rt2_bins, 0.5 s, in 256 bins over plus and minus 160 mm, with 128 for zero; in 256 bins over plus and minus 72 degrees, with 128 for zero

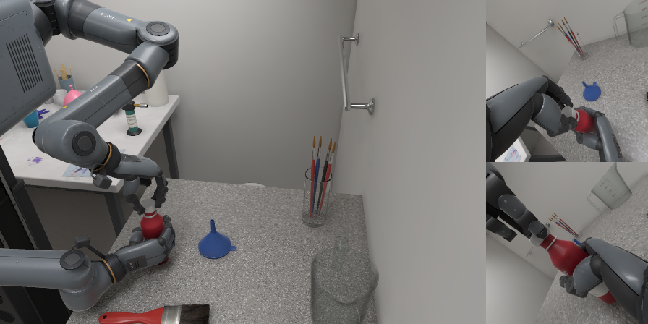R 407 -31 76, -3 100 -4, 100 3 0, 1, tips 17 35 121, 25 58 123, 6 46 120, -13 52 120. L 411 -73 169, 0 0 -100, -63 -78 0, 21, tips 18 -26 123, 25 -62 124, 6 -64 124, -14 -43 56. Camera 731 -657 711, -16 81 -57, 98 17 -3

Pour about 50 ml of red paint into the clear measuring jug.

0 128 128 128 128 128 128 255 128 127 128 128 128 128 128 128 128 128 128 127 135 132 148 128 128 121 239 128 128 128 128 128 128 128 128 128 128 128 128
